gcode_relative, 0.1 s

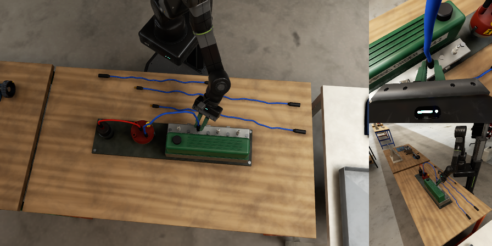R 405 415 119, 63 3 -77, 5 -100 0, 16. Base. Camera 759 653 1434, -24 -21 -95, -59 81 -4

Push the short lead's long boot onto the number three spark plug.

G91 G1 X0.0 Y0.0 Z0.0 A0.0 B0.0 C0.0 S0.4
